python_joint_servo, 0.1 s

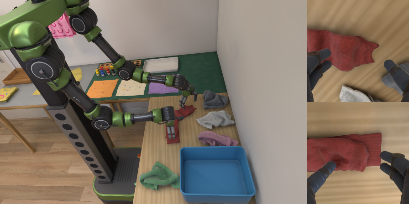R joints -10 11 75 39 -85 91, 518 -73 57, 0 -2 -100, 10 -99 2, 78, tips 0 -48 146, 12 47 147, -12 47 147. L joints -10 22 61 -33 -59 -120, 636 169 60, -2 -1 -100, 79 61 -2, 93, tips 0 56 146, 12 -54 147, -12 -54 147. Torso joints 758. Base. Camera 651 -893 1062, -18 73 -66, 98 9 -17
right.servo_j([-0.183, 0.197, 1.316, 0.679, -1.475, 1.593])
right.gripper.move(0.078)
right.move_thumb(0.000, -0.048, 0.146)
right.move_index(0.012, 0.047, 0.147)
right.move_middle(-0.012, 0.047, 0.147)
left.servo_j([-0.183, 0.380, 1.067, -0.579, -1.033, -2.101])
left.gripper.move(0.093)
left.move_thumb(0.000, 0.056, 0.146)
left.move_index(0.012, -0.054, 0.147)
left.move_middle(-0.012, -0.054, 0.147)
torso.move(0.758)
base.move(0.000, 0.000, 0.000)

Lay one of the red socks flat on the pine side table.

right.servo_j([-0.182, 0.195, 1.326, 0.679, -1.483, 1.600])
right.move_thumb(0.000, -0.048, 0.145)
left.servo_j([-0.183, 0.379, 1.078, -0.576, -1.043, -2.108])
left.gripper.move(0.087)
left.move_thumb(0.000, 0.052, 0.146)
left.move_index(0.012, -0.052, 0.147)
left.move_middle(-0.012, -0.053, 0.147)
base.move(0.000, 0.000, 0.001)
